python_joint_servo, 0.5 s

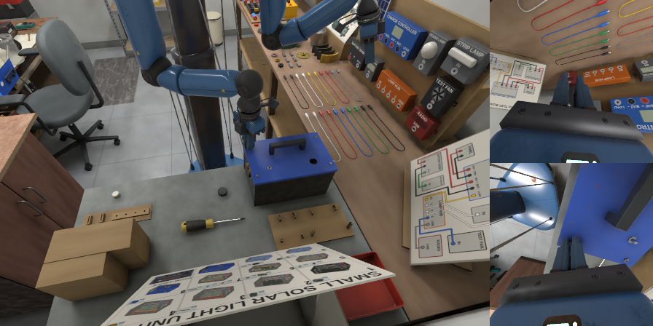R joints -28 -6 109 0 -103 113, 359 -68 157, 0 0 -100, 100 9 0, 7. L joints 35 -1 131 0 -108 0, 395 434 316, 31 21 -93, -57 82 0, 16. Torso joints 845. Base. Camera 811 -401 726, -53 37 -76, 58 81 -1
right.servo_j([-0.485, -0.105, 1.902, 0.003, -1.800, 1.964])
right.gripper.move(0.007)
left.servo_j([0.607, -0.011, 2.285, 0.003, -1.889, 0.004])
left.gripper.move(0.016)
torso.move(0.845)
base.move(0.000, 0.000, 0.000)

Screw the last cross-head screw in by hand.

right.servo_j([-0.486, -0.107, 1.904, 0.002, -1.796, 2.927])
right.gripper.move(0.000)
